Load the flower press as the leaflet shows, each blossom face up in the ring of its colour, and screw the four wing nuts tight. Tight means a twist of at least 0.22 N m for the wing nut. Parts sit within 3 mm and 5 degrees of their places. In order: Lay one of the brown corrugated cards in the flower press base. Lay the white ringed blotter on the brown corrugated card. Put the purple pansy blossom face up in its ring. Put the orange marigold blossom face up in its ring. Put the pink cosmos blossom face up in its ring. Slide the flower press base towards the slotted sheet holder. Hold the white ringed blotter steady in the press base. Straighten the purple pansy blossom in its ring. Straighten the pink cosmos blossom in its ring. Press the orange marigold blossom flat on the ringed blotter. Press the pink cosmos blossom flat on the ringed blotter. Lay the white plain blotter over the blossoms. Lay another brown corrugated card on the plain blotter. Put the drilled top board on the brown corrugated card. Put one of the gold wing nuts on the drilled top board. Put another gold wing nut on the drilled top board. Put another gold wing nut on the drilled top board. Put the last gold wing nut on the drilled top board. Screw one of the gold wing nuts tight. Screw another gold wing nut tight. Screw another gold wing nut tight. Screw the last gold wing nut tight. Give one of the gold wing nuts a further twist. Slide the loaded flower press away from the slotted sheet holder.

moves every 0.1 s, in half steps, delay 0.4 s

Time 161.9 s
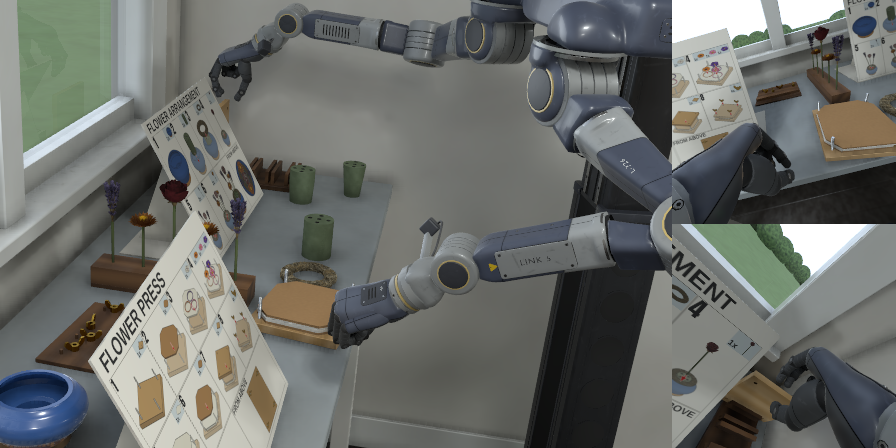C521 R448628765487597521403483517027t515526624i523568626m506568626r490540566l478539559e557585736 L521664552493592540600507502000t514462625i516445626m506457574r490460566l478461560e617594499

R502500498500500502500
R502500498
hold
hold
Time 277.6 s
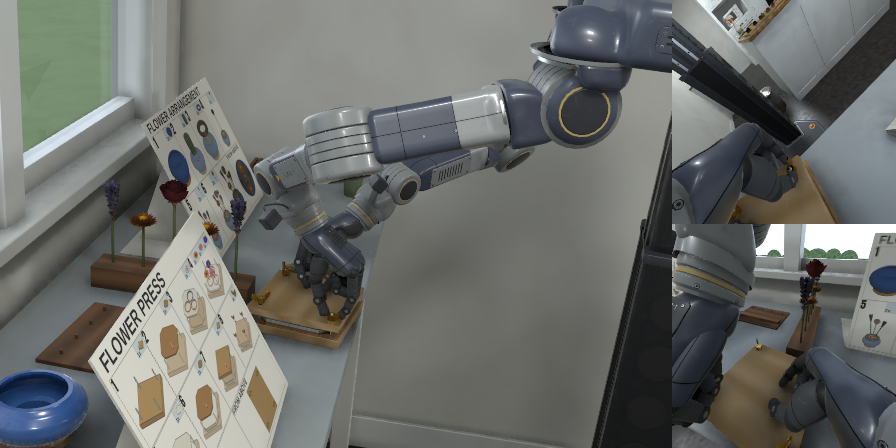C521 R507668604492582443401499511010t520528623i517562623m507544573r490541565l479539558e596620682 L515667578500600500407500538005t519467624i516439625m507456570r490459562l478460556e511582527

Li500500501
hold
hold
L501500502500494500500t496503500i500498499l500500501
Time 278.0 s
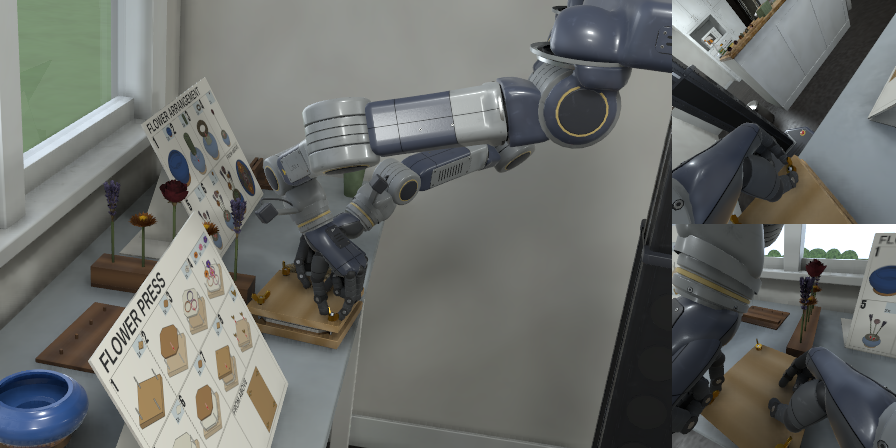C521 R507668604492582443401498511010t520528623i517562623m507544573r490541565l479539558e596620682 L515667577500600500415500553005t519467624i516438625m506457572r490459564l479461558e510581531

L501500502500488500500t496508500i500493499m500500501r500500501
L502500499500478500500t496511500i499490500m500500502r500500502l500500501
L502498499500470500500t497510500l500500501
L500496500500464500500t498507500i500495500e502500474
L499494498500462500500t499503500
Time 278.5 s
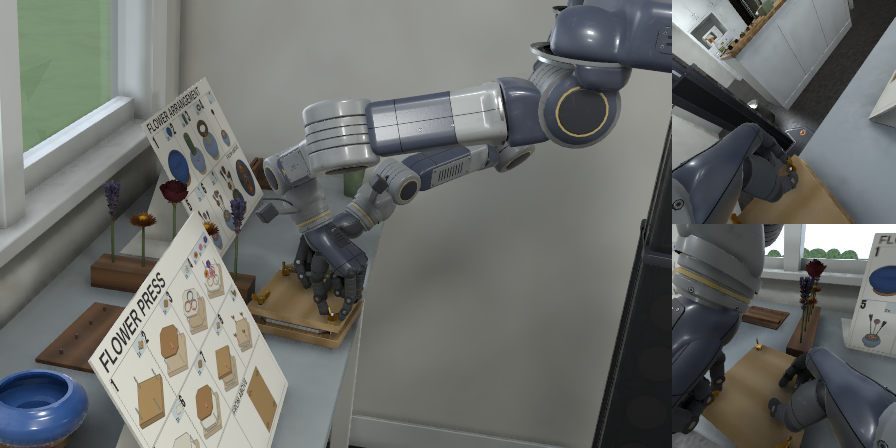C521 R507668604492582443401499511010t520528623i517562623m507544573r490541565l479539558e596620682 L515667578500600500413500550007t518469624i516437625m507456573r490460565l479461558e510581531

L499484498500464500500t500501500
L502476499502464499500t500499500
L501476497502462499500
L500478496500462500500e507488461
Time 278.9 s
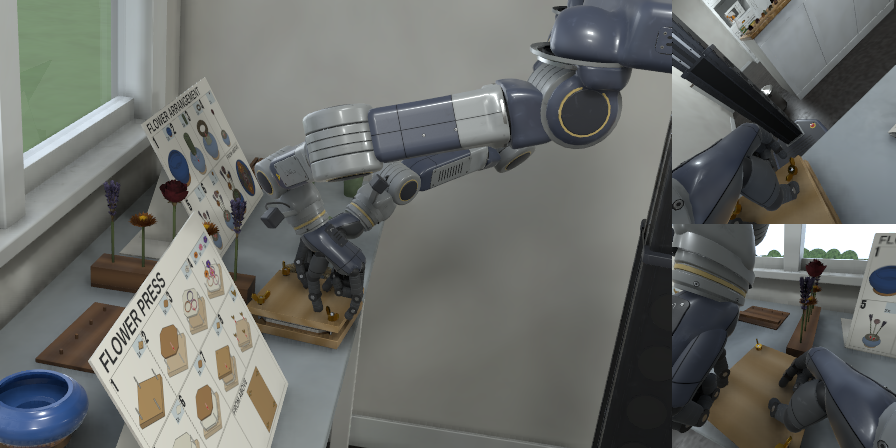C521 R507668604492582443401498511010t520528623i517562623m507544573r490541565l479539558e596620682 L515666578499600500404500529023t515480624i515427625m507456574r490460566l479461560e511582526

L500486496500464500500
L502496495500464500500
L503502494500462500500
L503502494500462500500
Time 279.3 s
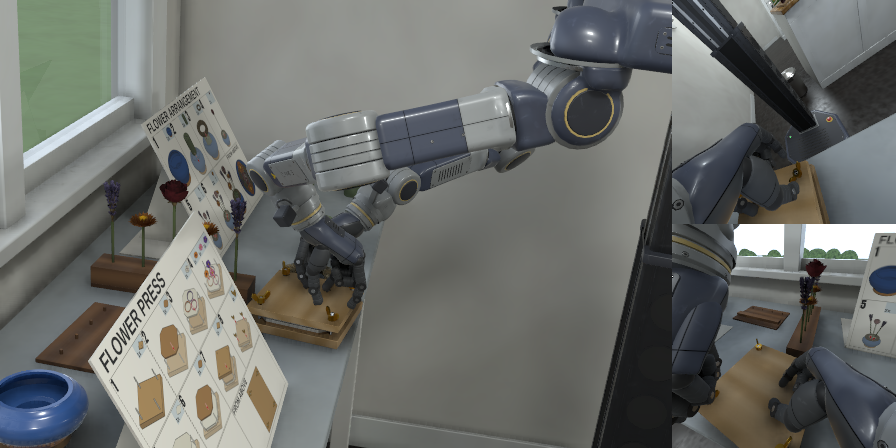C521 R507668604492582443401498511010t520528623i517562623m507544573r490541565l479539558e596620682 L515661577500600500400500501023t515480624i515427625m507456574r490460566l479461560e512581518

L502500495502464499500e516502462
L502500495502464499500
L501502493500462500500
L502502495500462500500
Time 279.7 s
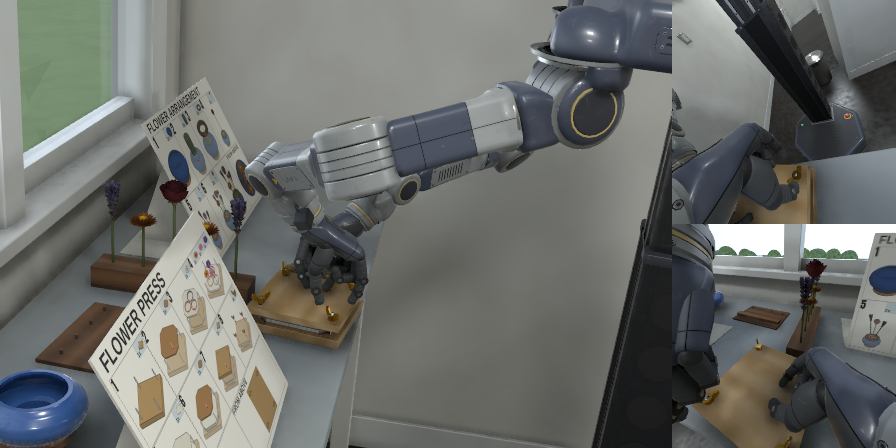C521 R507668604492582443401499511010t520528623i517562623m507544573r490541565l479539558e596620682 L515660576499600500404499473023t515480624i515427625m507456574r490460566l479461560e515581509

L502500495500464500500e521498462
L502500495500464500500
L502500495500462500500
L503502494500462500500e524498465
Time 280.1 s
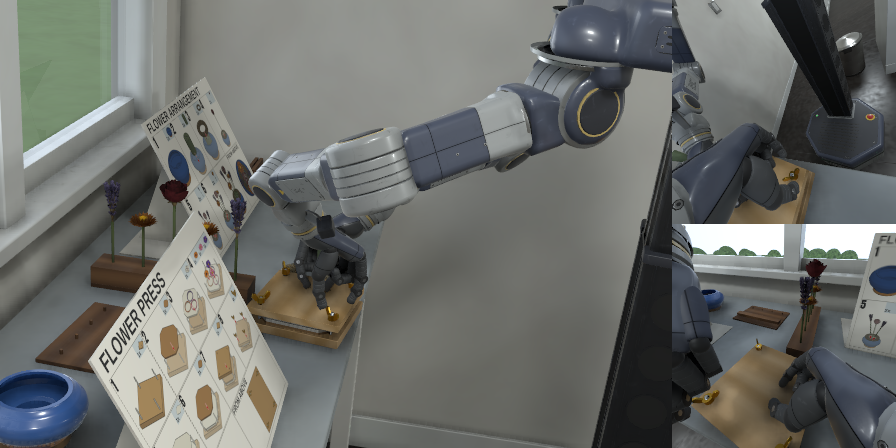C521 R507668604492582443401499511010t520528623i517562623m507544573r490541565l479539558e596620682 L516661575500600500415500447023t515480624i515427625m507456574r490460566l479461560e519582500

L503502494500462500500
L502500495501462502500
L503500496502464499500e521492471
L502500495502464499500
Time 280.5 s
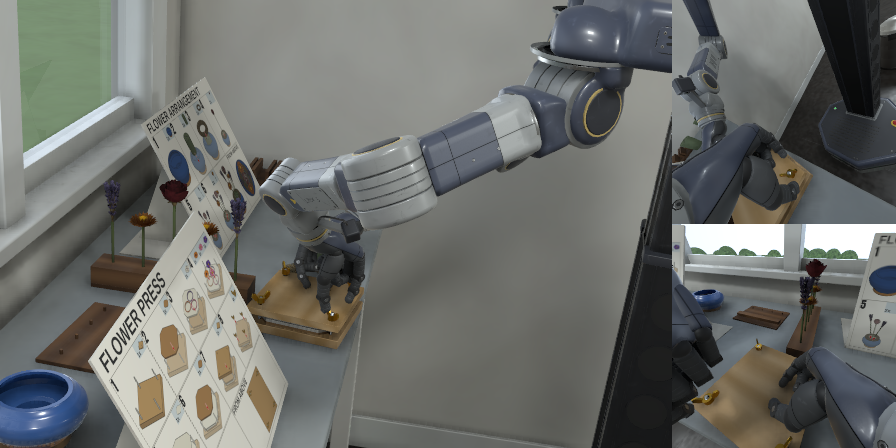C521 R507668604492582443401499511010t520528623i517562623m507544573r490541565l479539558e596620682 L516661574500600500434500425023t515480624i515427625m507456574r490460566l479461560e524582493

L502500495500462500500
L502500495500462500500
L502502495500464500500e513482482
L502500495500464500500
